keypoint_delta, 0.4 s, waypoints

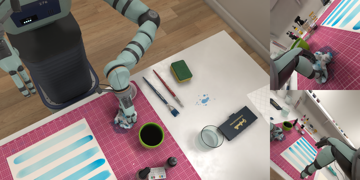R -256 489 280, 0 100 0, 52 0 -85, 81, tips 13 -10 103, 18 89 104, 3 90 105. L 11 813 299, 0 100 0, -52 0 85, 33, tips 13 -17 105, 18 -63 105, 4 -62 105. Camera 1579, 5 89 45, 100 -5 0

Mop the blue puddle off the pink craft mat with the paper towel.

R500500500499500500499500500 L460500484498501504502501496t500501500i500500500m500500500
